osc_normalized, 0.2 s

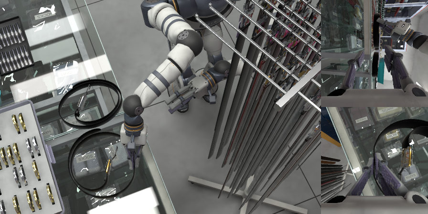R 537 -488 37, 48 -22 -85, -42 -91 0, 3. L 388 -288 30, 26 -96 -11, 2 -10 99, 54. Camera 1025 -557 1559, -39 14 -91, 36 93 -1

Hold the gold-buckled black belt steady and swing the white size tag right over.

[-0.042, 0.124, 0.006, 0.000, 0.000, 0.000, 1.00, 0.000, 0.000, 0.000, 0.000, 0.000, 0.000, 0.10]
